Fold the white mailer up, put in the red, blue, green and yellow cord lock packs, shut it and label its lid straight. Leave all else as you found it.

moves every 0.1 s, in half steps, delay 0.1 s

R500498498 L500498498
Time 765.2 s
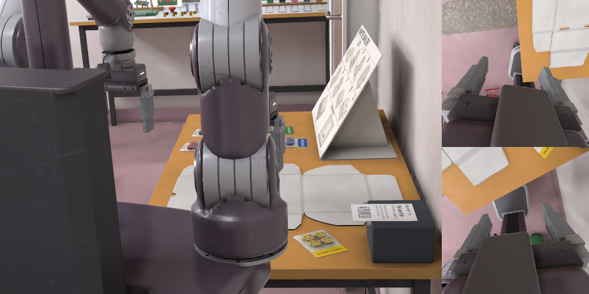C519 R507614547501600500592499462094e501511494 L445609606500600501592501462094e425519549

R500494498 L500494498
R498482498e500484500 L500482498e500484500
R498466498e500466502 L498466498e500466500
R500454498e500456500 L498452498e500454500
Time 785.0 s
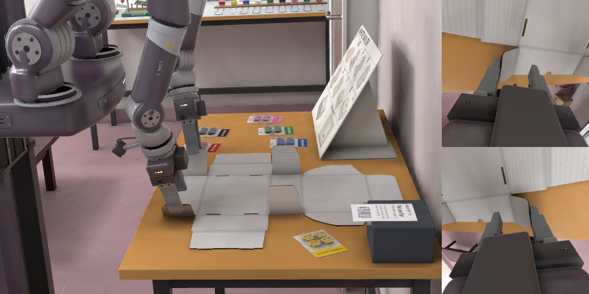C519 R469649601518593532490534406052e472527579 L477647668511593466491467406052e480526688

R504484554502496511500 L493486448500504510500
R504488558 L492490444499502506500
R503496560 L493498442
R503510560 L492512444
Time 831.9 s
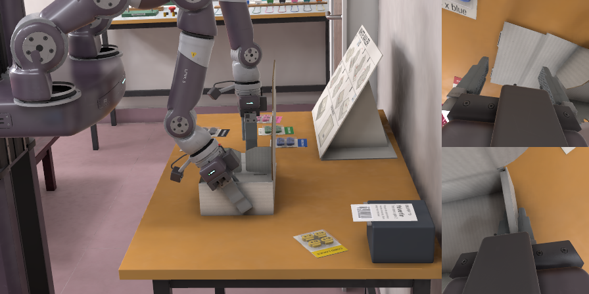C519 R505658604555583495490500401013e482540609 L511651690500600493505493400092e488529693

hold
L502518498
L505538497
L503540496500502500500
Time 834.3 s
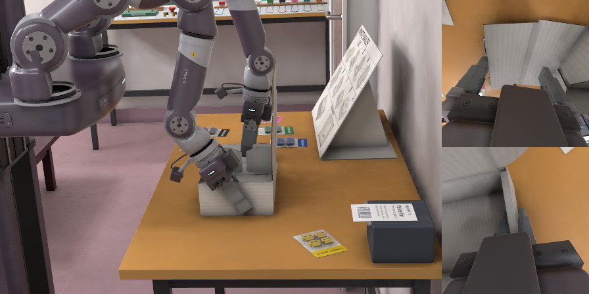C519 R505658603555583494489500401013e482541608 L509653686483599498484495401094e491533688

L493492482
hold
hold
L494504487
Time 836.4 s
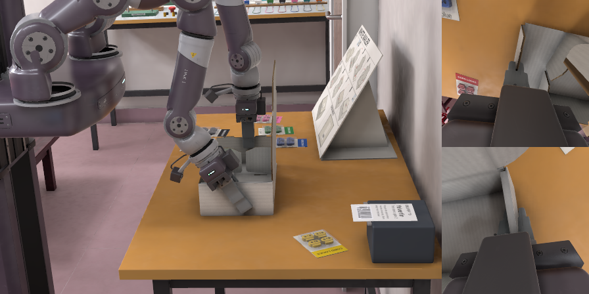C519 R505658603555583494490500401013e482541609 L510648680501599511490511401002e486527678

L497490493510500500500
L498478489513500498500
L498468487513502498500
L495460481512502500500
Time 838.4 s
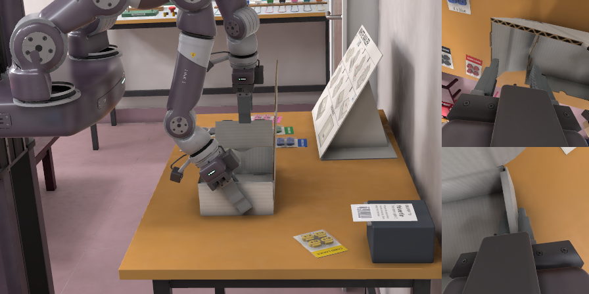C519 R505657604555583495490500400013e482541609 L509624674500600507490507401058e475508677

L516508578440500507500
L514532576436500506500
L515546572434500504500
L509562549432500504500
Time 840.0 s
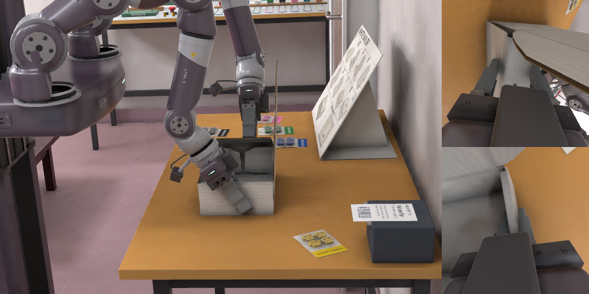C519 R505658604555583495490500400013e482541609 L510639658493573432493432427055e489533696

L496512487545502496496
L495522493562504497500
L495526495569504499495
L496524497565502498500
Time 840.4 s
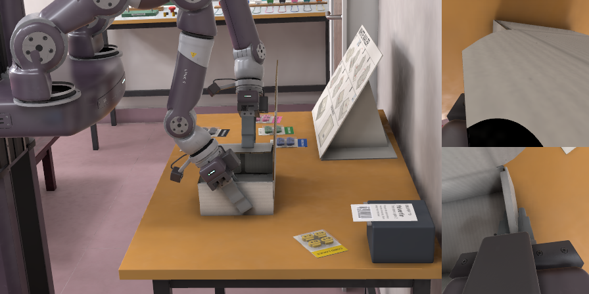C519 R505658604555583495490500400013e482541609 L509643657494592461491460409047e487527685

L495520495555502498500
L494518497549502499497
L500516500530502489500
L504514501506500479493
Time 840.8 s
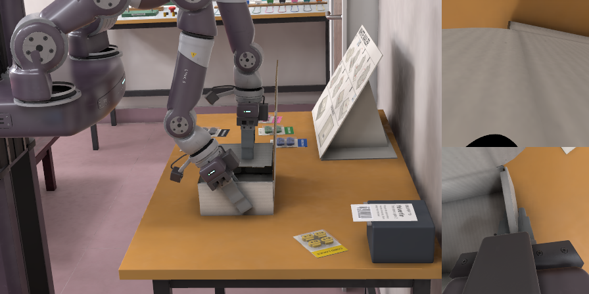C519 R505658604555583495490500400013e482541609 L509646657496600499490499401045e486525667

L506514501489502470500
L506518503485502461493
L507518505486502453500
L508520501487502451496
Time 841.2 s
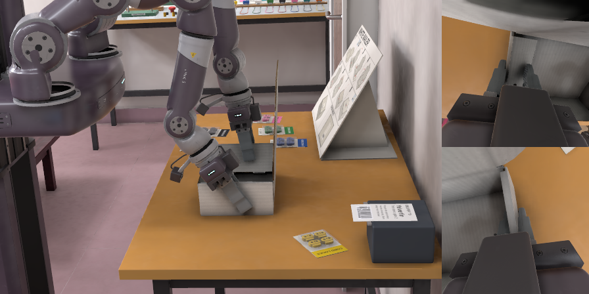C519 R505658604555583495490500401013e482541609 L510648658521597493488495401033e484525667

L508520503495498450500
L508520503507494450500
L505512505510494465500
Le507526475
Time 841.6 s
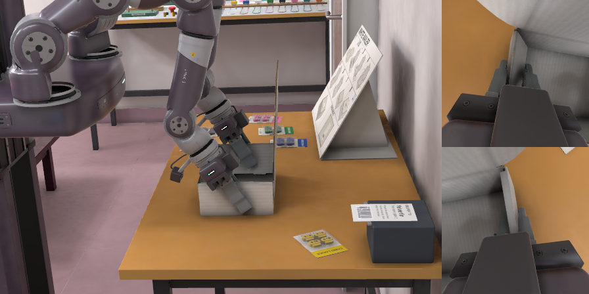C519 R505658604555583494490500401013e482541609 L512651658554584492488498401031e485534662

hold
hold
hold
R500500500500500500500 L500500500500500500500
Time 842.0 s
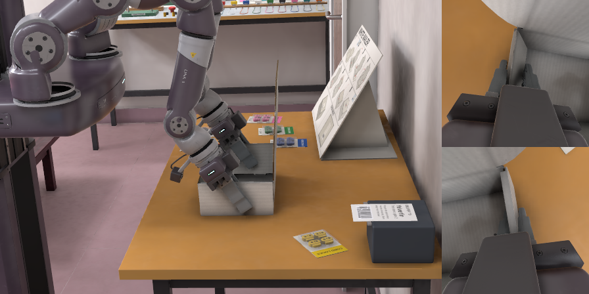C519 R505657604555583494490500401013e482541609 L512652658556582493489499401030e485536659

hold
hold
hold
hold
L498508502502500498497
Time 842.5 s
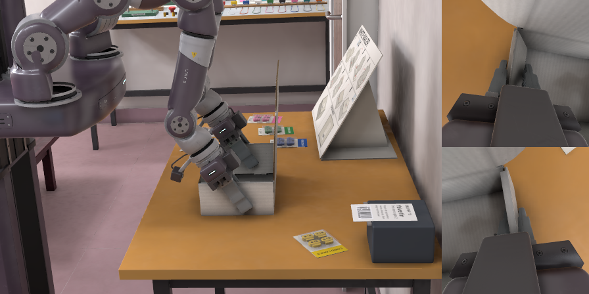C519 R505658604555583495490500400013e482540609 L512652658556582493489499401031e485536660

L495516503502500498496
L495520503
L497522504502500500496
L497520504
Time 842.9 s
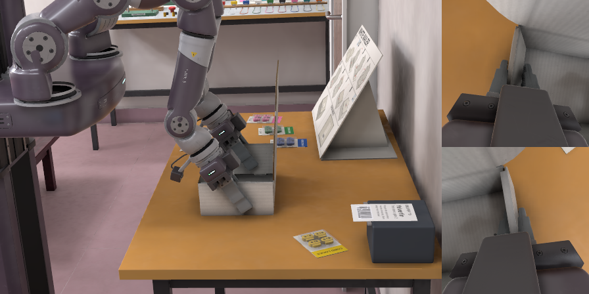C519 R505658604555584495490500401013e482540609 L512654658557582493489499401027e486539659

L497518504502500500492
L499520508
L498522510500500500490
L498522510500500500490
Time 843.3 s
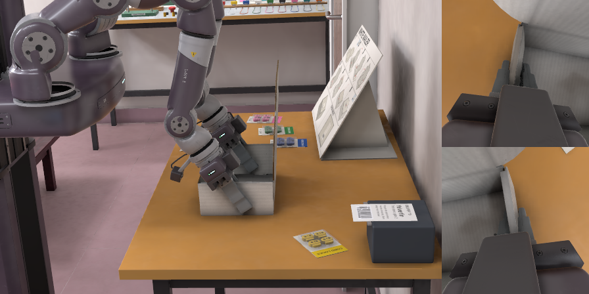C519 R505658604555584495490500401013e482540609 L512654659557582494490500401022e486539660

L499520506502502498491
L497520504502502498492
L497520504500502498497
hold
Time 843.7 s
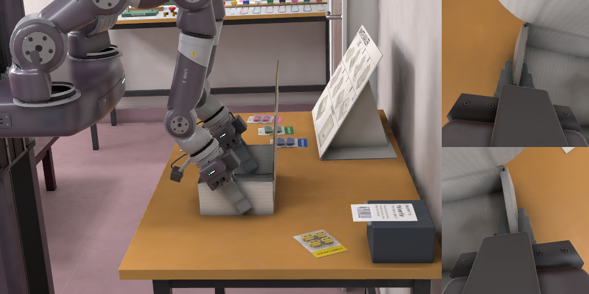C519 R505658604555584495490500401013e482540609 L512655660556582494490500400014e487540661

L498520502
L498520502
L500520502501502496513
hold
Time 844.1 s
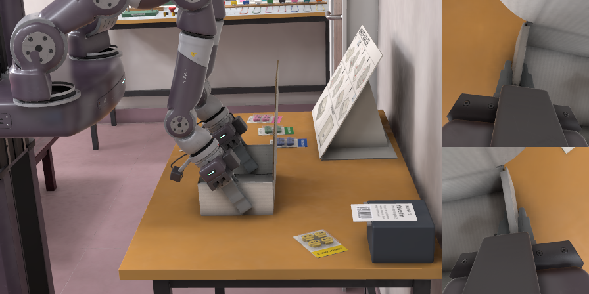C519 R505658604555584495490500401013e482540609 L512656660555583494490500401027e487540661

hold
L501514506510500492500
L500514510518500491500
L500516510520500491500
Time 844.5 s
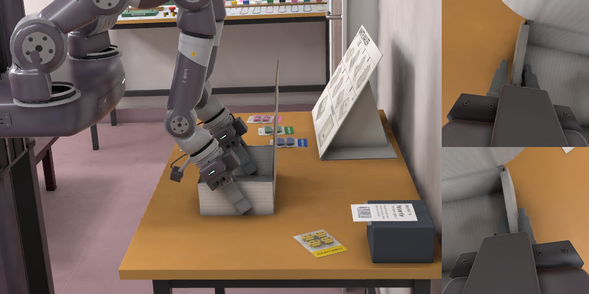C519 R505658604555584495490500401013e482540609 L512656660555584496489502401029e487540660

L500520512518500491500
hold
hold
L500520510501494494500
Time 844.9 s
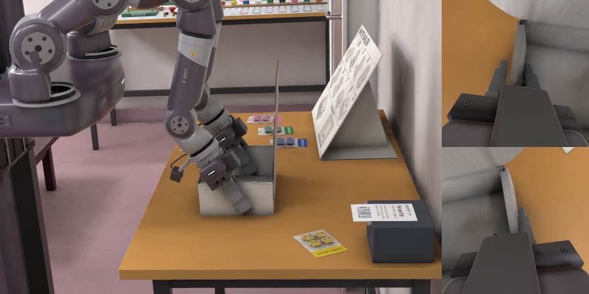C519 R505658604555584495490501401013e482540609 L512656660556583501487511401031e485540657

L499516508495494495500
L499510504489496496500
L500504502485496495500
L500502502489498494500
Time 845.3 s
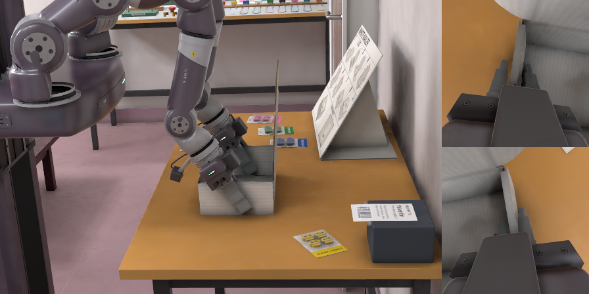C519 R505658604554584495490501400013e482540609 L512656660555584497489504401028e486540660

L500504502495500495500
hold
hold
L499504504499502496491
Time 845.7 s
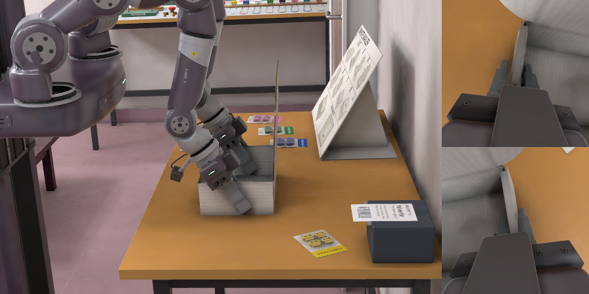C519 R505658604554584495490500400013e482540609 L512656660556583495490500401028e486540660

L499502504499502496472
hold
L502504502501500496497
hold
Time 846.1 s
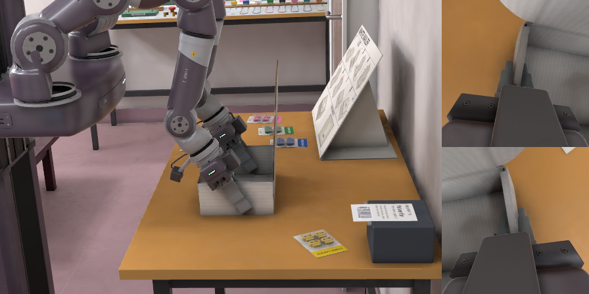C519 R505658604554584495490500400013e482540609 L512655660555583494489500401013e487539661

L502506500
L502510500499500496496
L500514502499500496509
L500516502501500496500
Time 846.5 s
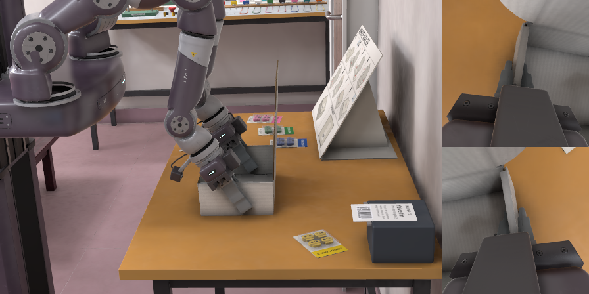C519 R505658604554584495490500400013e482540609 L512655660556583494489500401013e487540661

L500520502
L500520502
L500520502
L502520502
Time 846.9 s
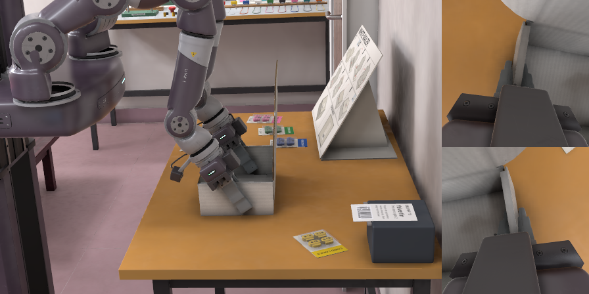C519 R505658604554584495490500400013e482540609 L512656660555583494490500401014e487540661

L502522502
hold
L502518502
L502514502
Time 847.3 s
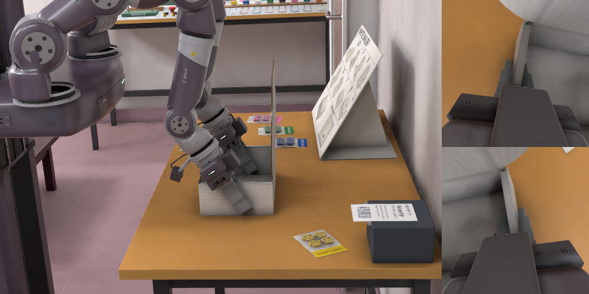C519 R505658604554584495490500400013e482540609 L512656660554584494490500401014e487540661

L502510502
hold
hold
hold
L502514502499500494514
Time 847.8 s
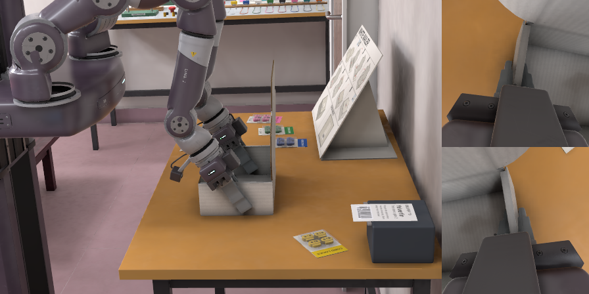C519 R505657604554584495490500400013e482540609 L512656660555584494489500401014e487540661

hold
hold
hold
L502514502501500492500
L501514504510500492500
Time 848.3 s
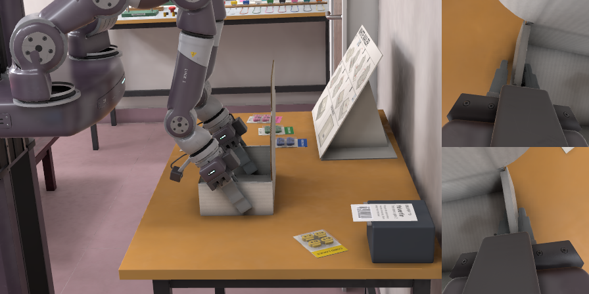C519 R505657604554584495490500400013e482540609 L512656660555584494489500401028e487540661

L502514509518500491500
L502516509520502491503
L502518509516500493500
L501518504510500492500
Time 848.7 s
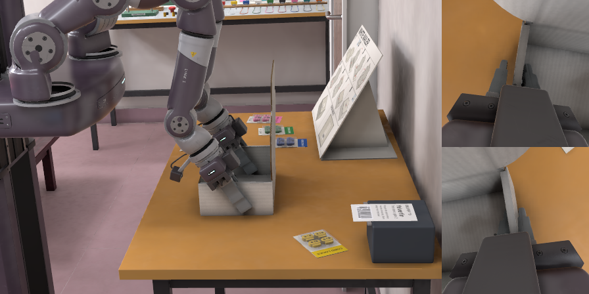C519 R505657604554584495490500400013e482540609 L512656661555583502488511401031e485541657

R502500500498500498515
R502500500499500494500 L502512500497498493500
R502500498499502492506 L500506498489498494500
R500498498 L501500494483498493500
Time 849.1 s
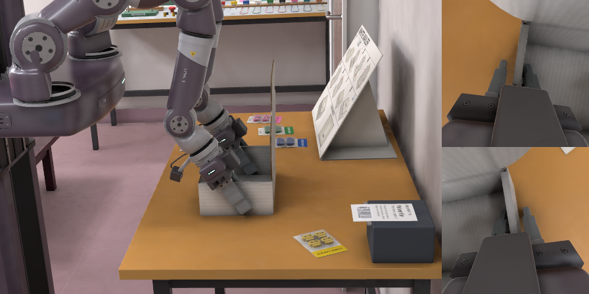C519 R505657604556583495490500400033e482541609 L512656661555584503488511401031e486540658

R496488499 L499486494481498494500
R477450502 L482448497487498495500
R459408503500500500504 L463412501494500497508
R455388492502500513500 L459406515499500508500
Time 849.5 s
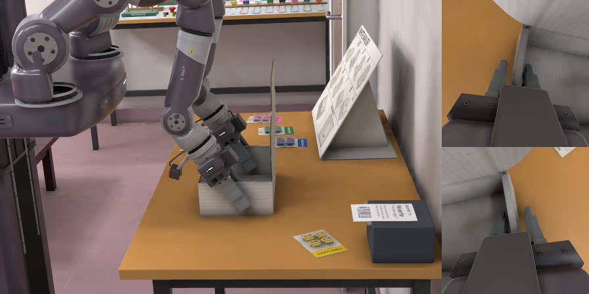C519 R503650604557582494489500401037e478531610 L510649661556583494490500401031e483531661

R462390475503500525510 L466422528500500522520
R480402452506498542500 L483448548503500541500
R496414432508498554517 L496468566502502557513
R505418418506498558500 L503482582507504560500
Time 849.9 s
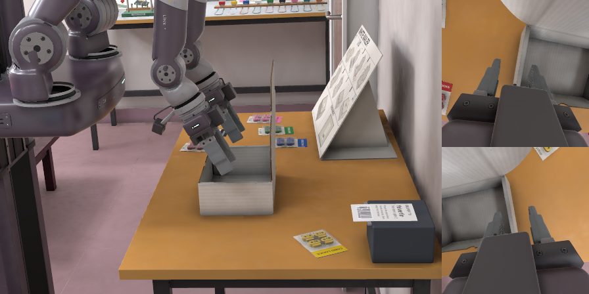C519 R496630598542590497490501401047e466509600 L504636666542590495489499401053e478515670

R508422414500494553513 L502490590512508555509
R512434427499476540500 L488502585509514540500
R513450443497456528504 L472512584503516525505
R514470470497434516500 L451526587504514513500
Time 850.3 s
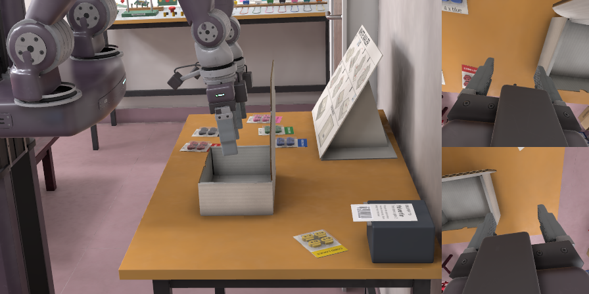C519 R499613580506600500502500400081e457498587 L503634686504600499482500402080e480511689

R514484490497420508505e505506495 L433534589503510505503e517520570
R516490499498414502500e508508501 L421540587500506502500e514526580
R516490501498412500503e508506503 L419542585500502500503e506534589
R516490501498410500500e506504501 L429536574e496534585
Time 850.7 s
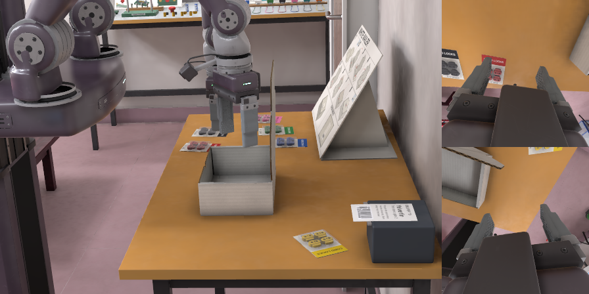C519 R503610578500600500557500418089e458499586 L489642704500600500475500403086e482517706

R514490501498412500504e506504501 L439528564502500500500e490530575
R513492498500416500500e506504499 L451522544e492526555
R513492498500424498500e506504501 L469514527e493518535
R510494500500446498500e506504503 L484506511e499510516
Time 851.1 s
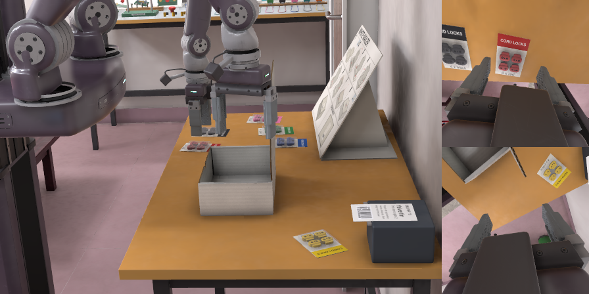C519 R506608578500600500595500469093e459500587 L478648716500600499475499403086e480522719

R506496499500468500500e504502501
R500498498500486500500
hold
hold
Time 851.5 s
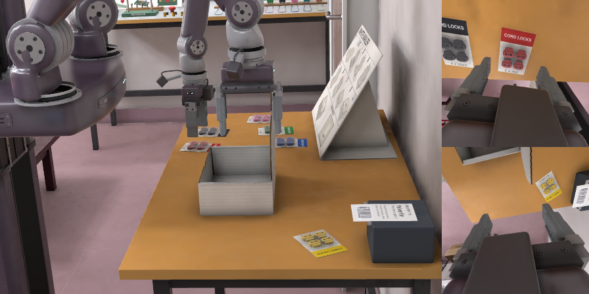C519 R507608578500600500599500490093e460500587 L477649717500600500475500403086e480522719

hold
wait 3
R496500497
hold
R496498499
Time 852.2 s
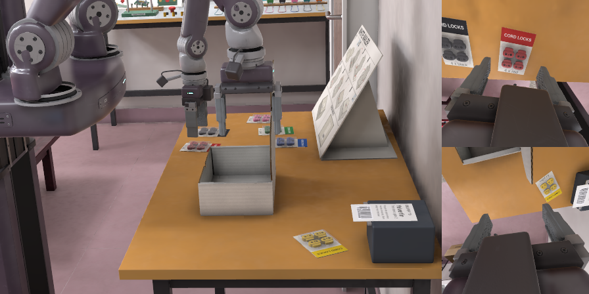C519 R507608578500600500599500489093e459500586 L477649717500600500475500403086e480522719

hold
hold
L497522504
L497542506
L499546504500502500500
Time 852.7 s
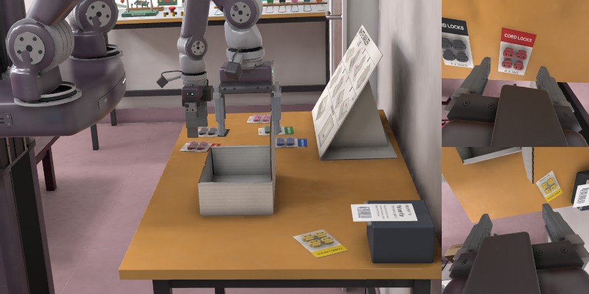C519 R507608578500600500599500489093e459500587 L477652718500600500475500403086e482527721

L500538502500502500494
L498526500
L496514499
hold
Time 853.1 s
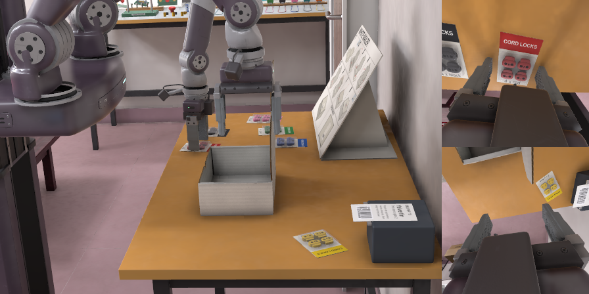C519 R507608578500600500599500489093e459500587 L477659718500600500474500403080e484534722

hold
hold
L500498500500500500474
hold
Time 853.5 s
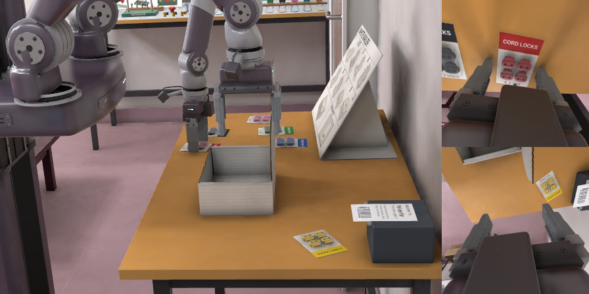C519 R507608578500600500599500489093e459500587 L477660718500600500474500403080e484534722

hold
hold
L498494498
L498488498
L498474500
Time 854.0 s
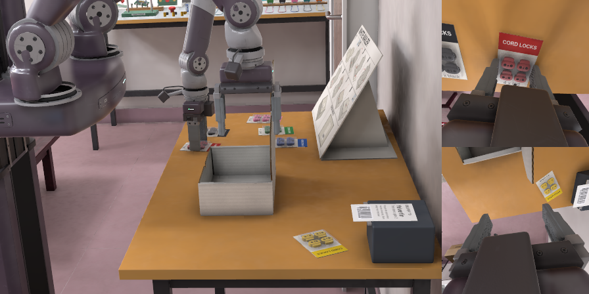C519 R507608578500600500599500489093e459500587 L477659718500600500474500403057e484534722

L498454500
L498454500
hold
L498494500
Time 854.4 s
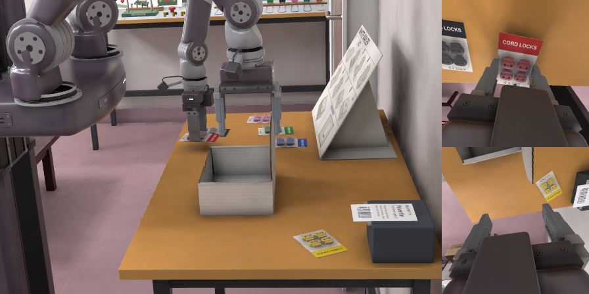C519 R507608578500600500599500489093e459500587 L477652718500600500474500403057e481526721

hold
hold
hold
L536474458
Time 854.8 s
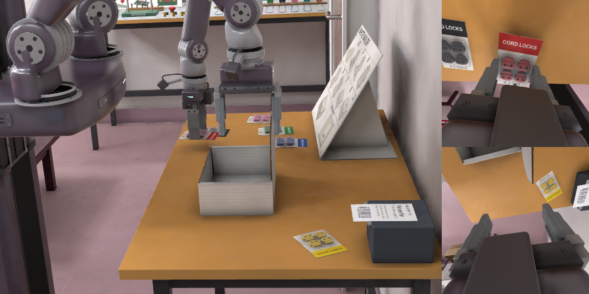C519 R507608578500600500599500489093e459500587 L477651718500600500474500403057e481525721

L576448417
L597436394500500500500
L595438392
L582444387500498500500
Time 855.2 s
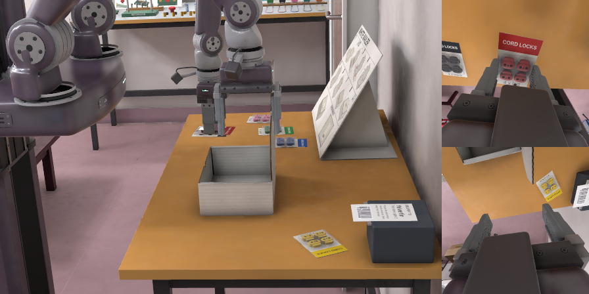C519 R507608578500600500599500489093e459500587 L492642701500600500475500403057e482515697

L561456377
L532474361498494500500
L510486347496492499500
L497494341496490499500
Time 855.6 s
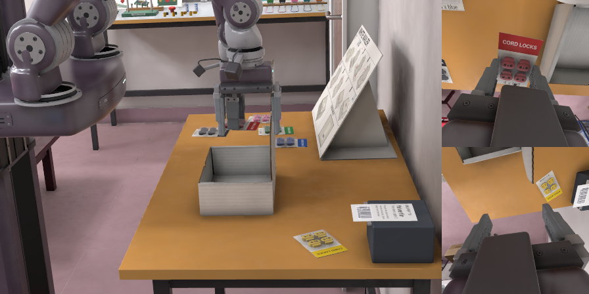C519 R507608578500600500599500489093e459500587 L503634674500600502478501402057e479512675

L491498342496490499500
L489500341498490500500
L488506345498490500500
L488528368496492499500
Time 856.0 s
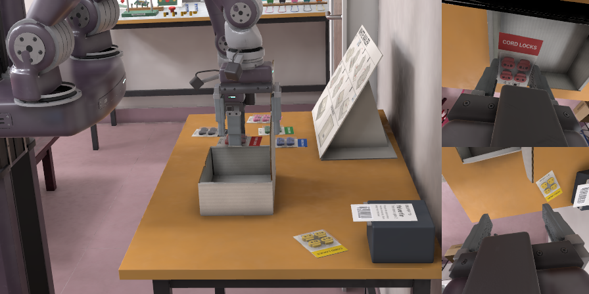C519 R507608578500600500599500489093e459500587 L502634645500600502484502401057e475514659

L490554401496494499500
L495584440
L497602473
L497584493
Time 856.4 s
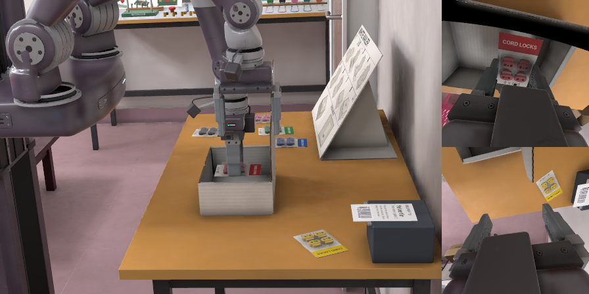C519 R507608577500600500599500489093e459500587 L500647622500600501489501401057e476532642

L496554501
L498530502
L498516502
L498508502
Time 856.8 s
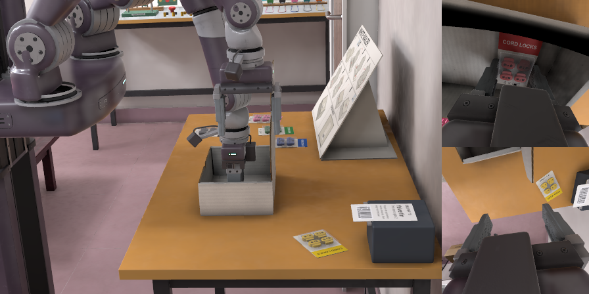C519 R507608578500600500599500489093e459500587 L500658622500600500489500401057e478538641

L498504502500500500510
hold
hold
hold
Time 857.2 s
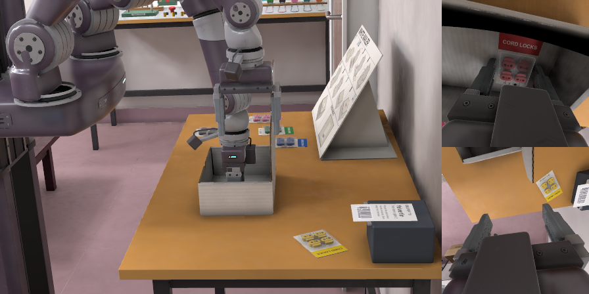C519 R507608578500600500599500489093e459500587 L500659622500600500489500401067e478539640

L500490502
L499438506
L500386512
L501380537
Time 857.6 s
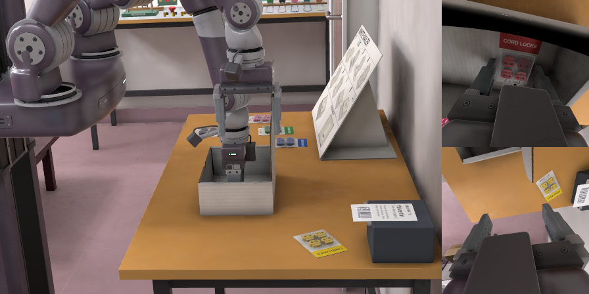C519 R507608577500600500599500489093e459500587 L500654622500600500489500401067e477535641

L503408570500500502503
L510446610
L513474641502500500503
L513490659502500500500
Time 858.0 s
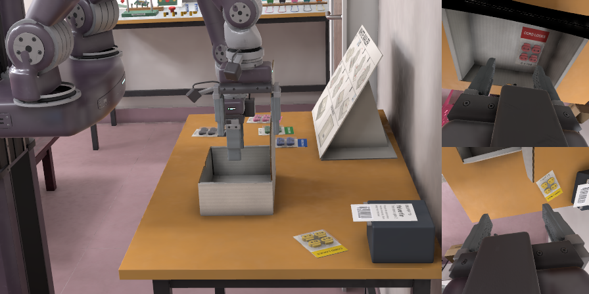C519 R507608578500600500599500489093e459500587 L502635639500600499489499401073e476515659

L513494663
L515496661
L520498656502498500503
L535504649
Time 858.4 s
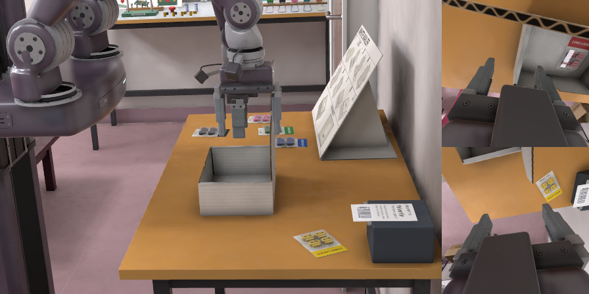C519 R507608578500600500599500489093e459500586 L506634673500600499489499401076e481513681

L553514642502500500505
L574530628
L591546610504498499504
L595554593
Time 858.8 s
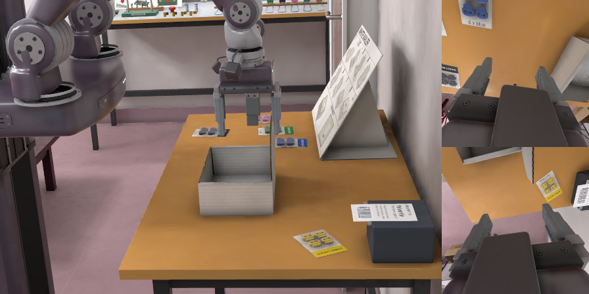C519 R507608578500600500599500489093e459500586 L519638701499600498489498401085e488523699

L586552575502498498500
L564538552
L539524532
L517510515
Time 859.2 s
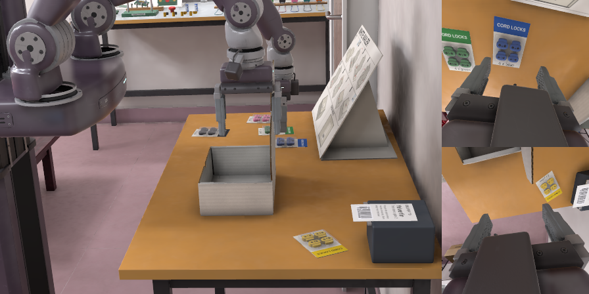C519 R507608578500600500599500489093e459499587 L535648715499600499491499400085e493538706

hold
hold
hold
L499518504
